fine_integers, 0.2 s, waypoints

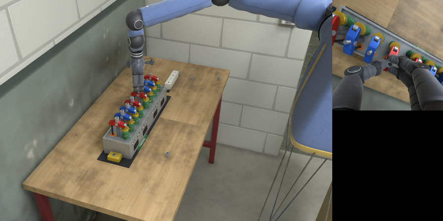R 915 -183 205, 0 1 -100, -44 90 1, 1, tips 0 -12 174, 15 11 176, -15 12 176. Base. Camera 251 1156 1162, 29 -75 -60, -93 -36 0
91510,-18282,20537,7053,-30593,-125,129,0,-1234,17447,1517,1124,17583,-1517,1166,17590,0,0,0

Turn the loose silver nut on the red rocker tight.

91358,-18257,20573,1181,-31393,-67,0,0,503,16584,1517,131,17127,-1517,-72,17035,7,7,3
